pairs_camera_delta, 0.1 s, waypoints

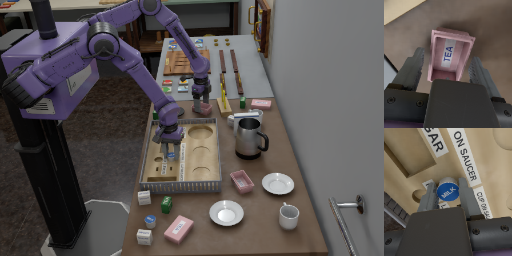R -78 104 1447, 5 83 56, 96 11 -25, 34. L 47 -107 1783, 5 83 56, -50 50 -70, 72. Base. Camera 937, -5 -83 -56

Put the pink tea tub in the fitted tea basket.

R: position x=+0 y=+1 z=+1 rotation rx=+0.0 ry=+0.1 rz=+0.0 grip=-2 | L: position x=+0 y=+3 z=+2 rotation rx=+0.0 ry=+0.1 rz=-0.1 | base forward=+0 left=+0 turn_left=+0.0
